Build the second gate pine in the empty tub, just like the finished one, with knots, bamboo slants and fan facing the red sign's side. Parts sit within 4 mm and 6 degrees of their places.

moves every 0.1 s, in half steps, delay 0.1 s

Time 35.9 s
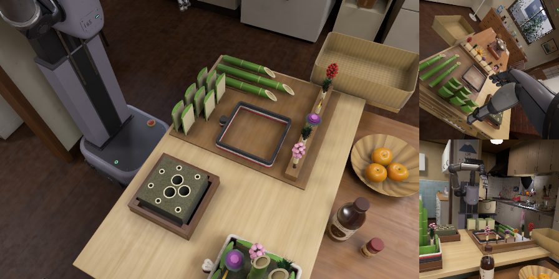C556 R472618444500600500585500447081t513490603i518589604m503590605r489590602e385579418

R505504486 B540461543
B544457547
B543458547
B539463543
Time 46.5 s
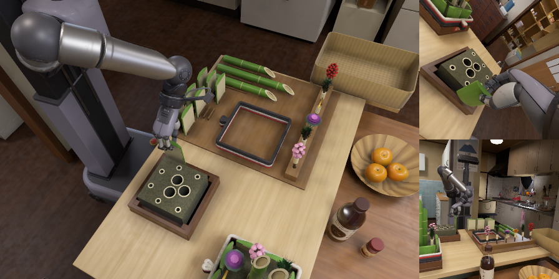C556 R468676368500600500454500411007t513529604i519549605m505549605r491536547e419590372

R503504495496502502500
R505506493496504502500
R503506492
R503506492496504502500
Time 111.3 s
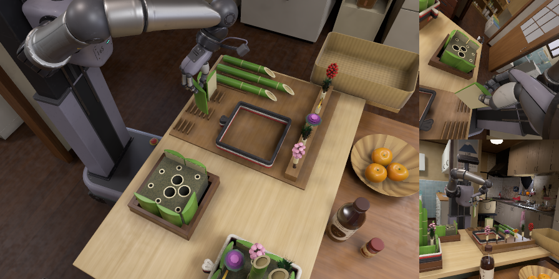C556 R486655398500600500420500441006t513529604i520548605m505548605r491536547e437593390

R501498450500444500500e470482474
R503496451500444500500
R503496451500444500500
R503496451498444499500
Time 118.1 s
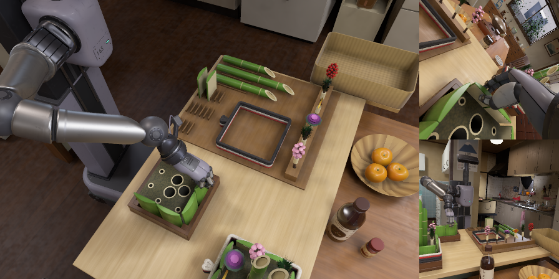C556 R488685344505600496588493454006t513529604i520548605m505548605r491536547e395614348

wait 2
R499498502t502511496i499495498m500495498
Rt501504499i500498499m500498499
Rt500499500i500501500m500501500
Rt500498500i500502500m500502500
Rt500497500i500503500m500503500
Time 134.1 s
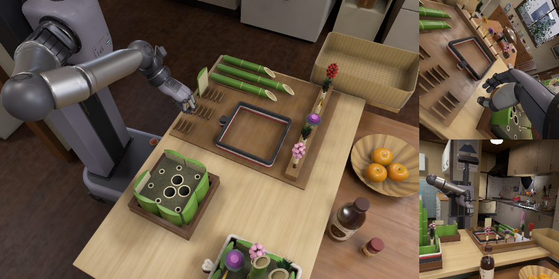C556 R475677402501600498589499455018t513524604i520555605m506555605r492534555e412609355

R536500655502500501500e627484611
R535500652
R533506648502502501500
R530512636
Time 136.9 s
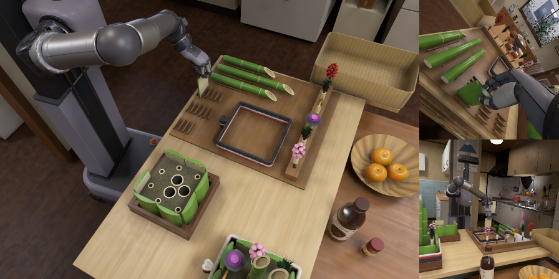C556 R486687445499600500588501453010t513528604i520550605m506550605r492534555e447610390

Rt501511496i499496498m499495497r500500498
Rt501514495i499494497m499493497
R499494502r500500498
R499466502t501513495i499493498m500492497r500500498
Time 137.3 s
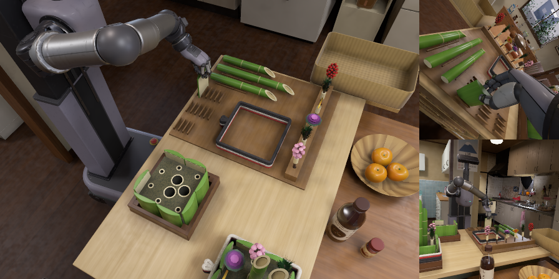C556 R486687445499600500588501453007t513530604i520550605m505549605r492534553e447610390

R499430502r500500498e480470486
R499390502r500500498e469454481
R498364499r500500498
R493354483
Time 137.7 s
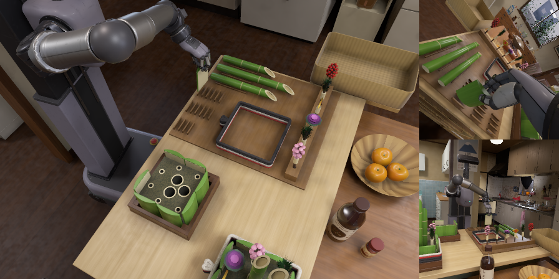C556 R486677445499600500588501453007t513530604i520550605m505549605r492534551e445607388

R483362461r500500498
R467396425
R455436393
R445468369r500501498
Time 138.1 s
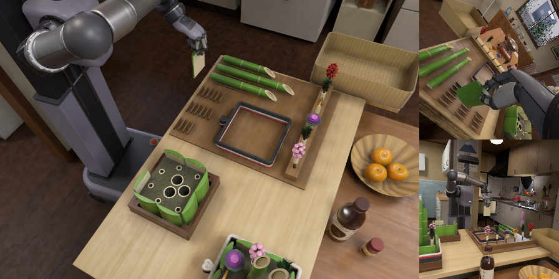C556 R484657438500600500588501453007t513530604i520550605m505549605r492534549e436598382

R441486358e386528376
R440494355
R440498355
R440498355r500501499
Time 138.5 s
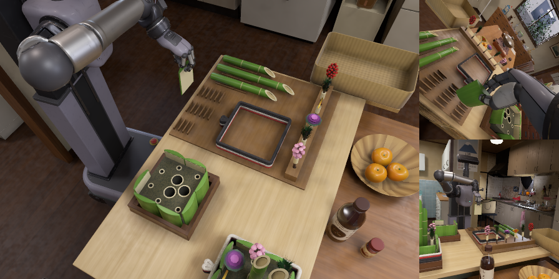C556 R475654416500600501588501453007t513530604i520550605m505549605r492535547e419600364

R440498355
R440498355
R440498355
R440498355500500500500
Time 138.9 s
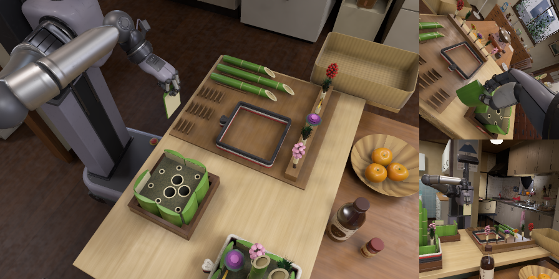C556 R466654394500600501588501453007t513530604i520550605m505549605r492536546e396611350

R441502358
R443522365
R450550380
R464586416
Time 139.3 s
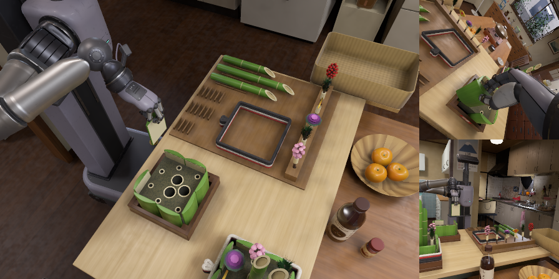C556 R457655372500600501588501453007t513530604i520550605m505549605r492536546e374627346

R478608451
R489608480
R496592495
R499560502
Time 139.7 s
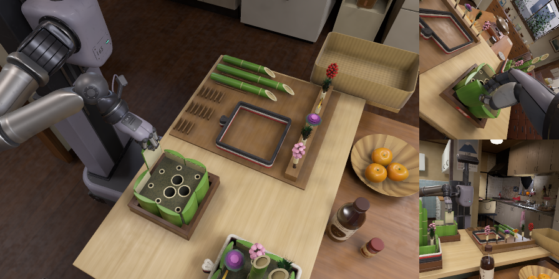C556 R453671363500600501588501453007t513530604i520550605m505549605r492536546e363639349

hold
hold
hold
hold
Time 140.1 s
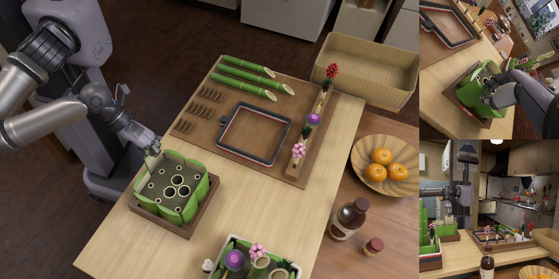C556 R453676363500600501588501453007t513530604i520550605m505549605r492536546e361641350

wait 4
R503500500498498499500
R502500497497496498500t500513496m499492496
R503502495495494497500
R503502492495492497500
R503502492496492495500
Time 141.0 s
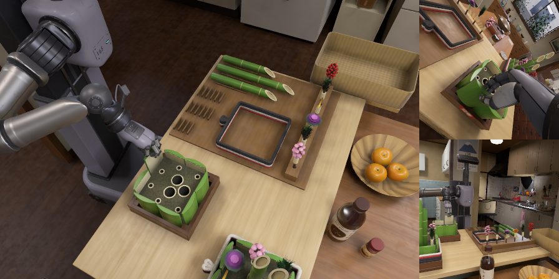C556 R453677363500600500589499455007t513529604i520550605m505549605r492536546e361641350

R503502492496492495500
R503504495496492495500
R502508497
R503512500
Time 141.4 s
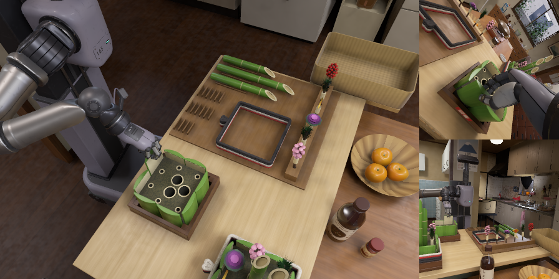C556 R454677362503600498591496459007t513529604i520550605m505549605r492536546e359642351

R502514501
R502514501
R500514503
R500514503
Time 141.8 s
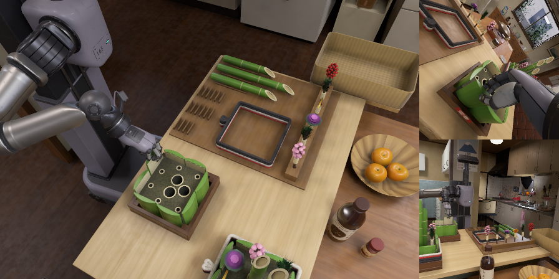C556 R454679361504600497592495460007t513529604i520550605m505549605r492536546e358643351

R500514503
R502514501
R502514501
R502514501
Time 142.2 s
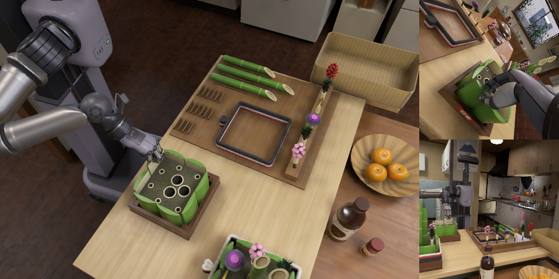C556 R454682361504600497592495460007t513529604i520550605m505549605r492536546e358643351

R502514501
R500514503
R500514503
hold
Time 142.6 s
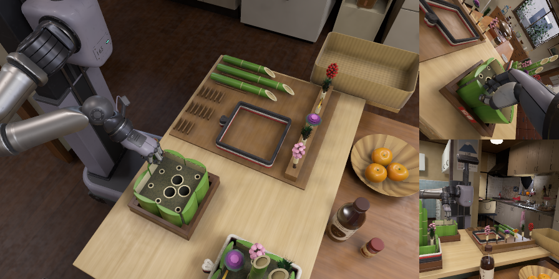C556 R454684361504600497592495460007t513529604i520550605m505549605r492536546e358643351

R502506501
hold
hold
hold
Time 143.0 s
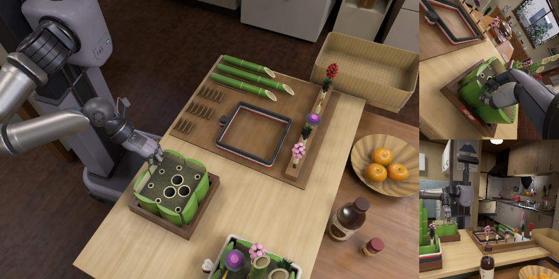C556 R454685361504600497591495460007t513529604i520550605m505549605r492536546e358643351

R500500503
Rt499510496i499496498m500494497
Rt500504499i500499499m500498499
Rt500499500i500501500m500501500
Rt500498500i500502500m500502500
Rt500497500i500503500m500503500
Rt500497500i500503500m500503500
Rm500503500
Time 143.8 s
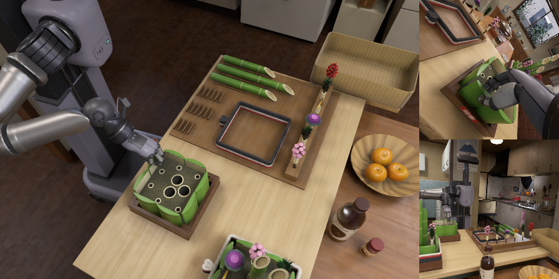C556 R454685361504600497592495460013t512527604i520552605m505551605r492536546e358643351

Rt500498500m500503500r500499504
R500494500499502502500t500496500i500504500m500505500
R502472501499508502500t500490500i500509500m500510500r500499504
R505446503500518500500r500499505
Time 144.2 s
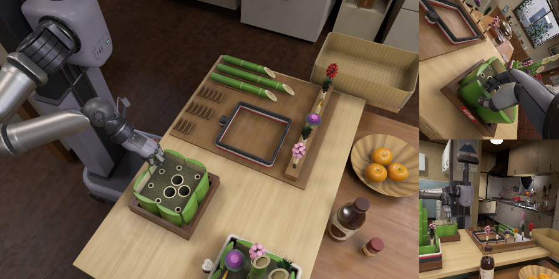C556 R454685361504600497591495460020t512523604i520556605m505556605r492535550e358643351

R517436517500530500500
R533440533500540500500r500499504
R549460549502548501500i500501500r500500502
R561478560500552500500
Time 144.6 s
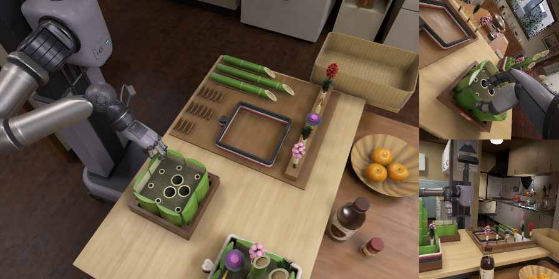C556 R457677364503600497584496446035t512515604i520563605m505563605r492534555e364639349

R567490564500554500500e667406492
R569496568500554500500
R571498569502554501500
R571500569503554500500
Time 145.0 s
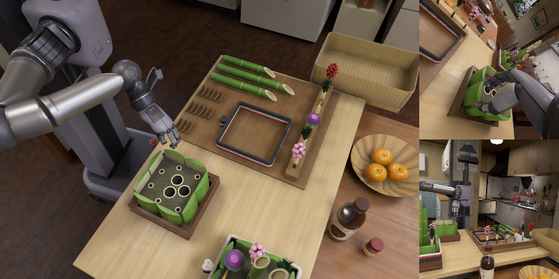C556 R466675373501600496566496425036t512515604i520563605m505564605r492534555e387624346

R569500568501554498500
R568500570501554498500
R568498570501552498500
R568498570501552498500
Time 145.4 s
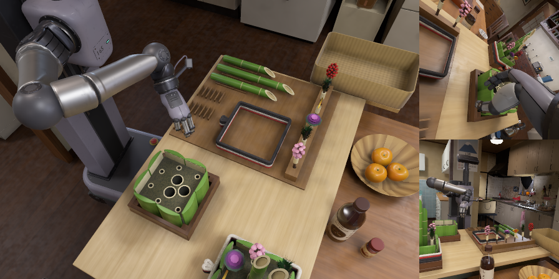C556 R477675383500600497542497409036t512515604i520563605m505564605r492534555e412616353

R568500570500552500500e614482588
R568500570500552500500e604472600
R567500571502554501500e594466610
R568500570501554498500e585470616
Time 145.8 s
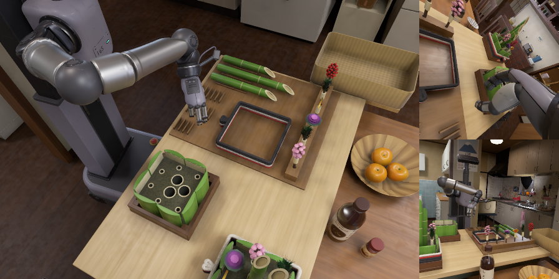C556 R488675393499600498515498401036t512515604i520563605m505564605r492534555e430613365

R567504569501554498500e577490613
R563516566502552497500e571508608
R555536558501552498500e564528601
R546554547501552498500e556544588
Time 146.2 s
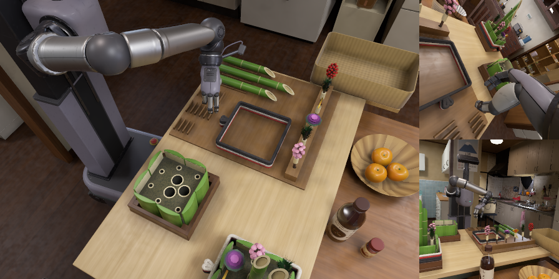C556 R498677403499600499486499401036t512515604i520563605m505564605r492534555e443610382

R531572532501552498500
R518580520500550497500
R508582510500538497500
R502574504500524497500
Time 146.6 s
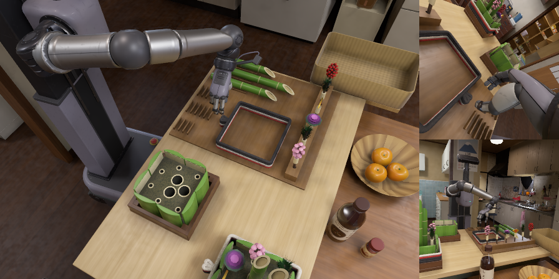C556 R503687408499600499460499408036t512515604i520563605m505564605r492534555e451618394

R499552502
hold
hold
hold
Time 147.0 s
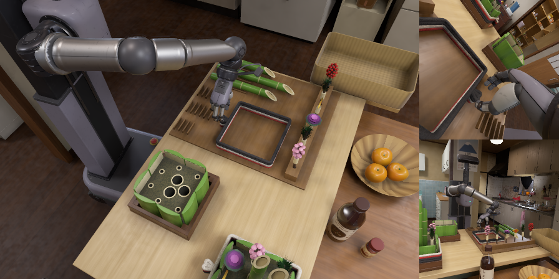C556 R503695408500600499453499412036t512515604i520563605m505564605r492534555e453624397

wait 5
R497512500500498500500
R496526499503498500500
R496538499
R497540498
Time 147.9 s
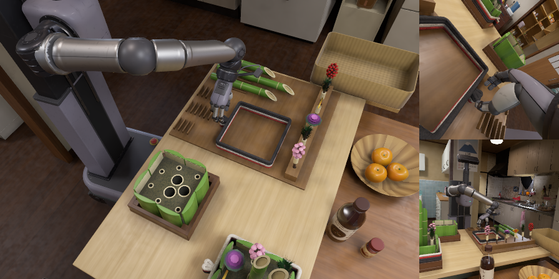C556 R503697408500600500454500411036t512515604i520563605m505564605r492534555e453625397

R498530499
hold
hold
Rt500504500i500497500m500496500
